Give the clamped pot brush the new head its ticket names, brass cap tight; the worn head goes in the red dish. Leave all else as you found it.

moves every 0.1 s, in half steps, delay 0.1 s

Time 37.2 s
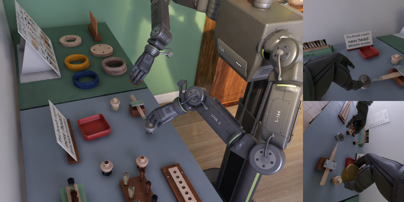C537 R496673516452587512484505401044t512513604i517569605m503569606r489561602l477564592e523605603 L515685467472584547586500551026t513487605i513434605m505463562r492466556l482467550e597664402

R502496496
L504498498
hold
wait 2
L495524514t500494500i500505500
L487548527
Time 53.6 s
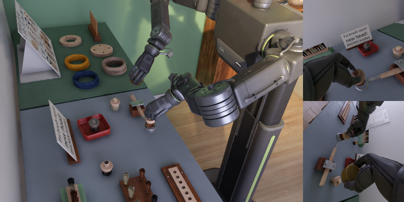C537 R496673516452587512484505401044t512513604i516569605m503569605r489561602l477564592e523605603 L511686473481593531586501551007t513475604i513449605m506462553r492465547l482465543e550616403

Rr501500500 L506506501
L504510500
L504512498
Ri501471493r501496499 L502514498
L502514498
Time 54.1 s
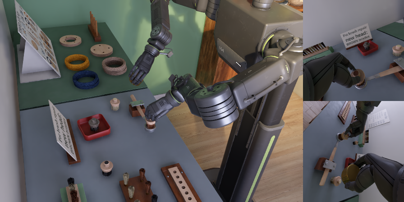C537 R496673516452587512484505401044t511513604i517569605m503569605r489562602l477564592e523605603 L512689473481593531586501551007t513475604i513449605m506462552r492465547l482465543e550618403

Rr500495499 L502514498
L502514500
L502512500
L504512500
Rt507544481r501497500 L504510498
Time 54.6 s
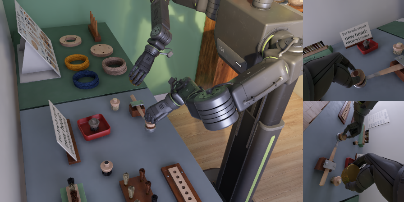C537 R496673516452587512484505401044t509513604i519569605m504570605r489561602l477564592e523605603 L511692473481593531586501551007t513475604i513449605m506462552r492465547l482465543e551620404

hold
L502502498
Rt508545480r500499500
hold
hold
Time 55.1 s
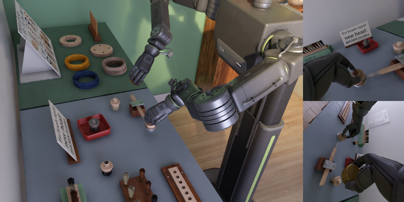C537 R496673516452587512484505401044t511513604i519569605m504570605r489562603l477564592e523605603 L512693473481593531586501551007t513475604i513449605m506462552r492465547l482465543e551621404

hold
L502504498e496494504
L502510498e498500504
L502512500
Rt508545480i497471492 L502514500
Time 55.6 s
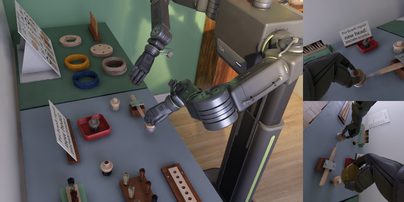C537 R496673516452587512484505401044t511513604i519569605m504570605r489562603l477564592e523605603 L511694473482593531586500551007t513475604i513449605m506462552r492465547l482465543e550621405

L502512498
L502508498
Rr500502500
hold
hold
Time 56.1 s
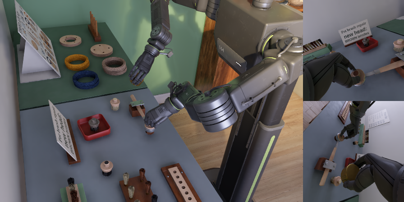C537 R496673516452587512484505401044t516513604i516569605m503568605r489562603l477564592e523605603 L511696473481593531586501551007t513475604i513449605m506462552r492465547l482465543e551622405

Rt502545480i501472492m501485496r501495499 Lt500493498i501507498r500499500
Rr501493498 Lt500498500i500502500r500499500
Lt500501500i500499500r500501500
Ri499471492r500501500 Lt500501500i500499500r500501500
Lt500502500i500498500
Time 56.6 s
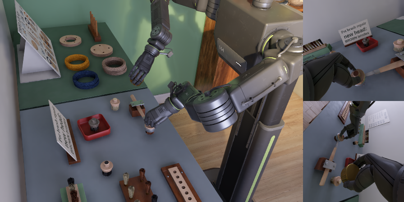C537 R496673516452587512484505401044t515513604i518569605m503569605r489560602l477564592e523605603 L511696473481593531586501551009t513476604i513447605m506462552r492465547l482465543e551622405

R503500494500500498500 L502494498t500502500i500498500
R507506469497500490500t502545480r501498500 L507476491t500506500i500493500m500500502r500500501l500500501
R512512439496500481500 L510452481502498500500t500512500i500487500m500501505r500499504l500501503
R523516410493500471500 L514430455502492502500i500488500r500501504l501502505e520448456
R535516393491500465500 L519420432504486502500i500492500m499500505
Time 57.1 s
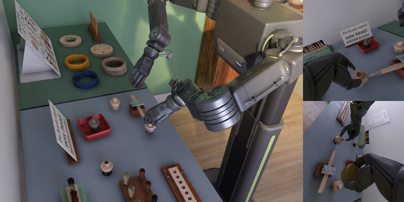C537 R498675508460591510484504401044t513513604i518569605m503569605r490561602l477564592e516605595 L512689470481593531585500552024t513486604i513435606m506463556r492465550l482466545e552618401

R545514386490500461500 L521430406506478505500m499500505r500502503l500500503
R552514385490500459500 L521444388505470507500r500501503l500500502e576462419
R552516383488500459500 L516460375505464509500m500501503r500500502e586470422
R545524386488500459500 L513472369507460509500r500500502l500500501e593478429
R535546405489500465500 L509480368507460509500l500500501e597482435
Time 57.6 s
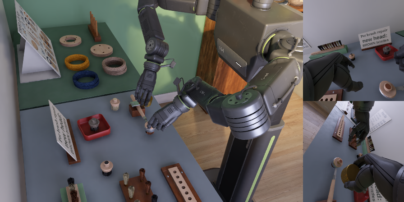C537 R508679483488599503485502401044t513513604i518569605m503569605r490561602l477564592e503607573 L515678447470591529572501569029t513489604i513433605m505463562r492467554l482467549e568610385

R525566430492500475500 L507482368507460509500e600488444
R516572461 L511478368507460509500r499499501e599484453
R510564485 L515476371507460509500
R504542498498500498500 L521472371505458509500
L524470376505460509500
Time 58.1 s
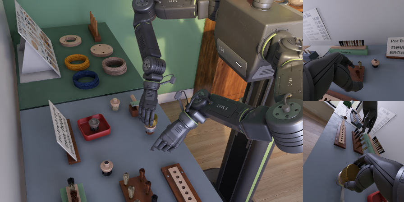C537 R512692473500600500485500401044t513513604i518569605m503569605r490561602l477564592e502617563 L517673418456587524549501587029t513489604i513432605m505464562r491466555l482467550e590607374

L523474386505462509500e584488482
L518480401505468509500
L510486435503478506500
hold
L501496492
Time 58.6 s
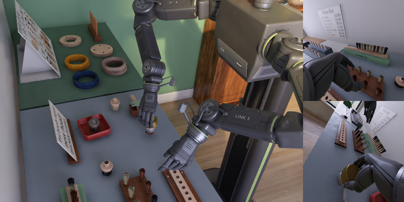C537 R512693473500600500485500401044t513513604i518569605m503569605r490561602l477564592e502617563 L520669399448584517530499595029t513489604i513432605m505464562r491466555l482467550e604605371

hold
hold
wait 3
R502500504 L502498504
Rm501484496r500499500
hold
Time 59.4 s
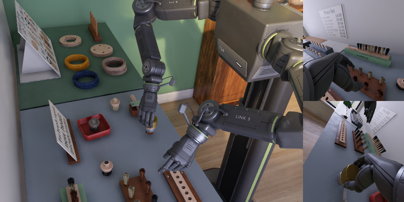C537 R511693474500600500485500401044t513513604i518569605m503569605r490561602l477564592e502617564 L519669399448584517529499596029t513489604i513432605m505464562r491466555l482467550e604605371

hold
R502498502
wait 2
R502500502
R502504502
R502508502
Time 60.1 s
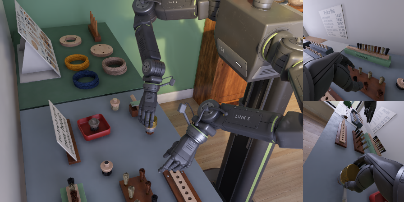C537 R511693474500600500485500401044t513513604i518569605m503569605r489561603l477564592e502618564 L519669399448584517529499596029t513489604i513432605m505464562r491466555l482467550e604605371

R502512502
R502514502
R502514502
hold
hold
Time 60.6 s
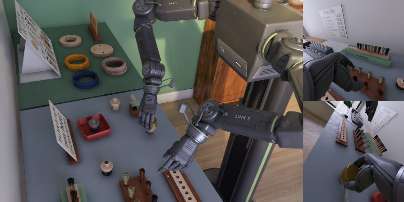C537 R512696474500600500485500401044t513513604i518569605m503569605r489561603l477564592e502619563 L519669399448584517529499596029t513489604i513432605m505464562r491466555l482467550e604605371

hold
R502500502500510502500
R502500502500528502500
R502502500500564502500
R502502500500598500500e525582492
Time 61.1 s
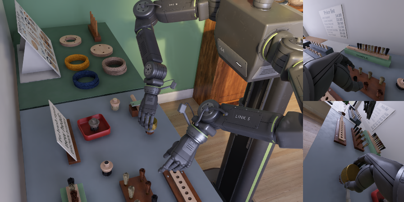C537 R512696474500600501471501404044t512513604i518569605m503569605r489561603l477564592e504624565 L520669399448584517529499596029t513489604i513432605m505464562r491466555l482467550e604605371

R502502500498624500500e523584466
R502500500498632500500e505548426
R504500496498618500500e472462379 L500500502
R504500498498598502500e456378335
R500500502500584502500t508544481r500496499e470344318
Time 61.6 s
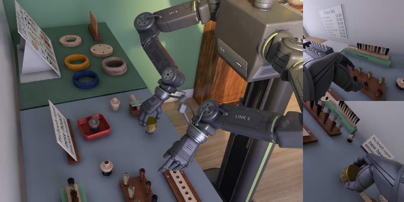C537 R512696473502600499409501458044t508514604i518569605m503571605r489563603l477564592e502626548 L519669400448584517529499596029t513489604i513432605m505464562r491466555l482467550e604605371

R498500504502588502500i498472493m501482496r501492498e500350315
R498500504504606502500e530378322
R498500504504622502500t509544481i498471493r501495499e548414342 Le498502500
R498500504502632502500t508545480r501498500e553446375
R498500504502636502500t506545480r501500500e547474406
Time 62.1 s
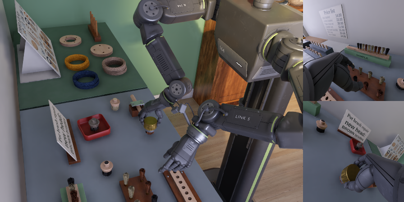C537 R512697473500600499406500534044t515513604i517569605m504569605r489560602l477564592e506602513 L520669399448584517529499596029t513489604i513432605m505464562r491466555l482467550e604605371

R498500502500638500500r500501500e541488428
R498500502500638500500e531500449
R498500504500638500500e524506462
R500500504500638500500t503545480r500497500e514510479
R500500504500636500500e505516492
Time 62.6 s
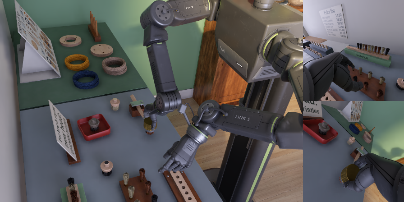C537 R511697473500600500478500598044t515512604i516569605m503568605r489561602l477564592e512601503 L520669399448584517529499596029t513489604i513432605m505464562r491466555l482467550e604605371

R500500504500636500500
R500500504498636500500r500503500
R502500504498636500500e463540565
R501500506500638498500e458546582
R501500506500638498500t503545480i500472493m501485496r501494499
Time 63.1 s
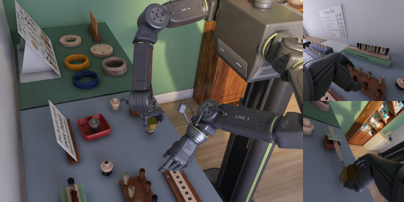C537 R511697474499600500570501571044t515512604i516569605m503569605r489563602l477564592e507607512 L519669399448584517529499596029t513489604i513432605m505464562r491466555l482467550e604605371

R501500506500638498500e462524603
R504500504498636500500e464530621
R504500504498636500500t503545480m501484496r500501500
R504500504498638500500e478510624
R504500504498638498500
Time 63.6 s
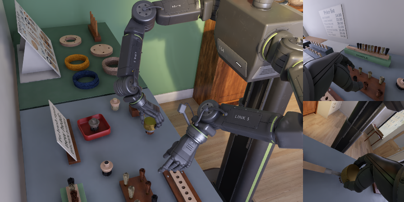C537 R511697474498600500598502480044t513513604i517569605m503569605r489562602l477564592e500611536 L519669399448584517529499596029t513489604i513432605m505464562r491466555l482467550e604605371

R504500502498638498500r501496499
R504500500498636498500r501494499
R504500500498616500500
R502500502496576500500r500497499
Rr500499500
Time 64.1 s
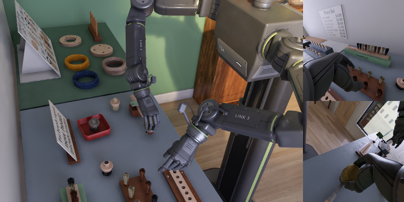C537 R511697474499600500546501411044t512513604i517569605m503569605r489561602l477564592e499601547 L519669400448584517529499596029t513489604i513432605m505464562r491466555l482467550e604605371

hold
Ri500471493r501497499
hold
Rt503538486i499477495m501487497r500497499
R502500500500498500500t501515497i499491499m500495499r500499500
R502500502500496500500t500499500i499500500m499500500r500501500
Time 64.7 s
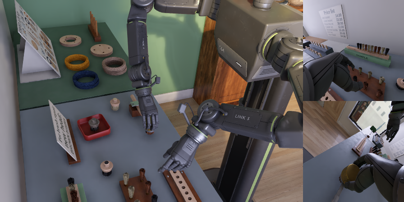C537 R511697474500600500542500409044t512513604i518569605m504569605r489561602l477564592e499600546 L519669399448584517529499596029t513489604i513432605m505464562r491466555l482467550e604605371

R502500502500490500500t500499500i499501500m500501500r500502500l500502500
R502500502500486500500t500499500i499502500m500502500r500503500l500503500
R502500502500474500500t500499500i500502500m500503500r500503500l500504500
R502498502500458500500t500496499i500505500m500505500r500506500l500506500
R500498502500426500500t500489499i500509500m500509500r500511500l501508500
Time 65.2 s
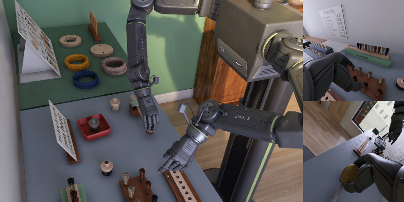C537 R511697474500600500551500414051t513509604i517572605m503572605r489564602l477567592e499604548 L519669399448584517529499596029t513489604i513432605m505464562r491466555l482467550e604605371

R500498502500396500500t500492500i500506500m500506500
R500498502500376500500t500497501i500502500m500502500
R502498502500366500500t500502501i500497500m500497500l500502499
R502498500500364500500i500496500m500496500
R502498500500364500500t500502500
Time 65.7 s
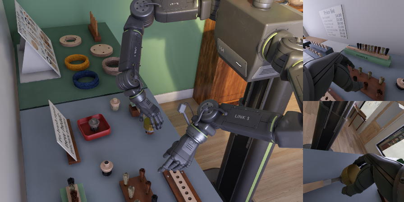C537 R511697474499600499597501477062t513502605i517577605m503577605r489575602l477574592e500614536 L519669399448584517529499596029t513489604i513432605m505464562r491466555l482467550e604605371

R504498500502364500500e528498382
R502498500502362500500e539462371
R500496500502362502500e547438366
R498496502502362502500e552434383
R498496502502362502500
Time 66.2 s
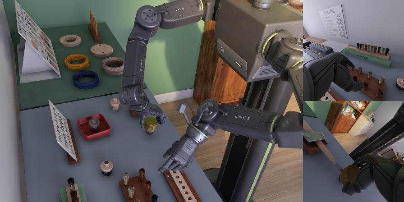C537 R512697474500600499571501570059t513504604i517575605m503575605r489575602l478573592e507607511 L519669399448584517529499596029t513489604i513432605m505464562r491466555l482467550e604605371

R498496504502362502500
R499498506502362502500e524474462
R499498506502362502500e510484485
R500498502502362502500e498490504
R500498500500362502500e488492519
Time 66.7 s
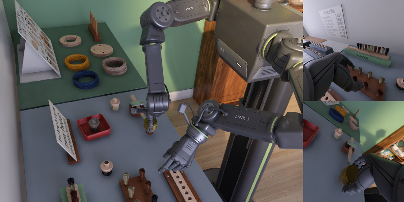C537 R511697474501600500478500597059t513504604i517575605m503575605r489575602l478573592e512601504 L519669399448584517529499596029t513489604i513432605m505464562r491466555l482467550e604605371

R502500500498364502500e479496534
R502500500498364502500e469506553
R504498500498364502500e466502561
R504498500500364502500
R504498502500364500500e469482569
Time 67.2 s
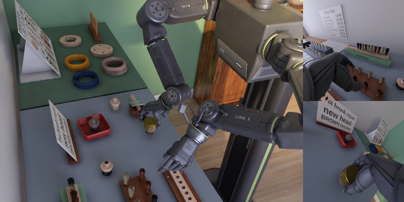C537 R511697474500600500405500532059t513504604i517575605m503575605r489575602l478573592e506600513 L519669399448584517529499596029t513489604i513432605m505464562r491466555l482467550e604605371

R504500504500364500500e462504601
R504500504500362498500e456526640
R503498506500362500500e462536657
R501498506498362500500e477534656 Le500500500
R501498506498364500500e489520636
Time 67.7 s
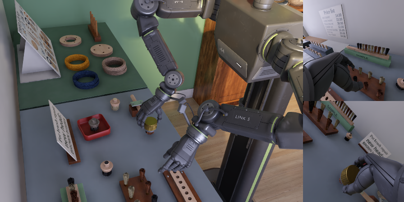C537 R512697473500600501422501437059t513504604i517575605m503575605r489575602l478573592e499603539 L519669399448584517529499596029t513489604i513432605m505464562r491466555l482467550e604605371

R499500506498364500500e495498592
R500500504498368500500e501472532
R498496502496404498500
R498494500496448498500
hold
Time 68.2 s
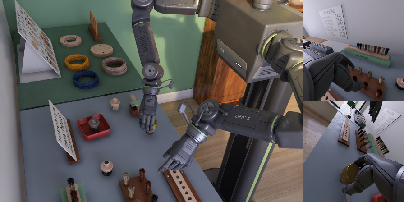C537 R511697474499600501500501400059t513504604i517575605m503575605r489575602l478573592e499600548 L519669399448584517529499596029t513489604i513432605m505464562r491466555l482467550e604606371

hold
hold
hold
Rt500505500i500495500m500495500r501495500l499497500
Rt500511500i500489500m500489500r501489500l499492500
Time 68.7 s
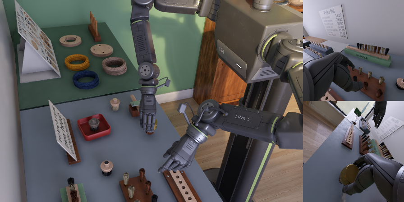C537 R511696474500600500504500400058t513504604i517575605m503575605r489575602l478573592e499599548 L519669399448584517529499596029t513489604i513432605m505464562r491466555l482467550e604606371

R502500502500502500500t500512500i500488500m500488500r500488500l499491499
R502500502500504500500t500511500i500495500m500488500r500489500e499510512
R502500502500506500500t501516498i500492499m500497499r500499500l500501499e498516518
R502500504498512500500t503534491i500484497m500493497 Le496498500
R502500502498526500500t505547482i500476495m501489496e502550540 Le498498500
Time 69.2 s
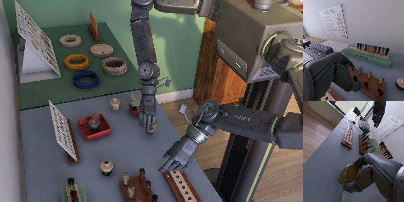C537 R511696474500600500502500400046t512510605i518568605m503568606r490562602l477565592e499601550 L519669399448584517529499596029t513489604i513432605m505464562r491466555l482467550e604605371

R502500500500546500500t505545482i499476494m501488496e508586557
R502500500500578500500t506546481i499472493m501484496r500497500l500497500e520622566
R500500500500608500500
R500500502500628500500e524616500
R500500500498636502500m500483496e513580451
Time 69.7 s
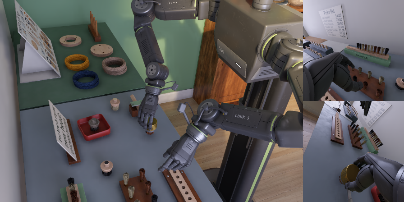C537 R512697474500600501454501411044t511512605i520569605m503569605r490562602l477564592e502623560 L519669400448584517529499596029t513489604i513432605m505464562r491466555l482467550e604605371

R502500498498634500500e494512393
R504500496498628500500e484410320
R500500498500626502500t508545481r500494499e498350279
R496498502504632504500e528354278
R496498504503638506500e552396318 L506498499500500500500e498496500
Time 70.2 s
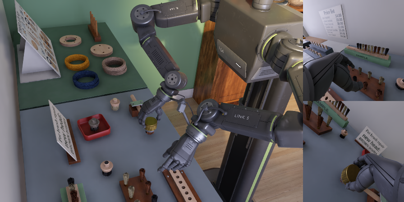C537 R512697473503600499401502485043t510513604i520569605m502569605r489561602l477563592e501609526 L519669400448584516529499596029t513489604i513432605m505464562r491466555l482467550e604605371

R496498504504640504500t509545480r500498500e556438363 Le500506500
R496498502502640504500i497471492r500502500e550466402
R496498502500640502500e541488428
R498498502500638502500e531500449
R498498502500638500500i499472493m502485496r501496499e521506466 L500500504
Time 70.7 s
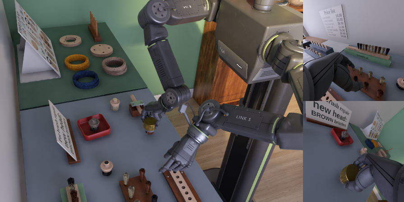C537 R512697474500600500435500576043t515512605i517568605m502567605r489561602l477563592e511601505 L520669399448584517529499596029t513489604i513432605m505464562r491466555l482467550e604606371

R498498504500638500500r501494499e512510481
R498498504500638500500e502514496
R498498504500638502500t503546480r500501500
R498498504500640502500r500504501
R498498504500640500500e461544569
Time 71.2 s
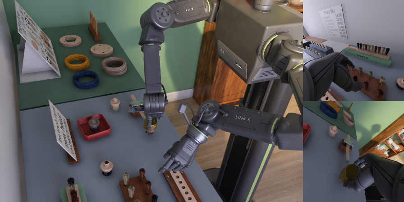C537 R511697473500600499530501595043t516512605i517569605m502567605r490559602l477563592e510604506 L520669399448584517529499596029t513489604i513432605m505464562r491466555l482467550e604606371

R499498506500640500500r500498500
R499498506500638500500t503545480r500494499
R501500506500638500500e461524607
R502498504500638498500r500501500e464530619
R502498504500640498500r500504500
